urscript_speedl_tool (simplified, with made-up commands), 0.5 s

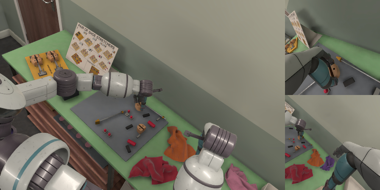R 356 845 509, 0 100 0, 46 0 89, 119, tips 21 -14 152, 30 130 154, 6 130 155. L 138 1231 1020, 9 98 -19, 39 -21 -90, 39, tips 22 -28 153, 34 -87 155, 10 -87 154. Base. Camera 1303, 9 74 67, 99 -13 0

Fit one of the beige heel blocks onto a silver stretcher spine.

right: speedl(in_tool([0.000, 0.000, 0.000, 0.00, 0.00, 0.00]), a=5)
right: rq_move(0)
right: set_thumb([0.000, 0.000, 0.000])
right: set_index([0.000, 0.000, 0.000])
right: set_middle([0.000, 0.000, 0.000])
left: speedl(in_tool([-0.002, 0.000, 0.000, 0.00, 0.00, 0.00]), a=5)
left: rq_move(202)
left: set_thumb([0.000, 0.000, 0.000])
left: set_index([0.000, 0.000, 0.000])
left: set_middle([0.000, 0.000, 0.000])
set_base([0.000, 0.000, 0.000])
